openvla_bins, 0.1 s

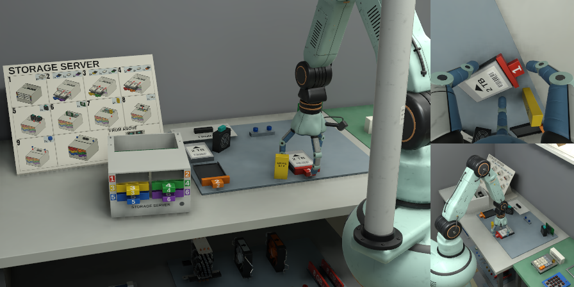R 250 47 1613, -2 91 42, -68 30 -67, 93, tips 0 -54 147, 47 27 146, -47 27 146. Base. Camera 763, 2 -90 -43

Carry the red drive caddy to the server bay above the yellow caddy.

128 131 129 128 128 128 166 128 128 128 128 128 128 128 128 128 128 128 128
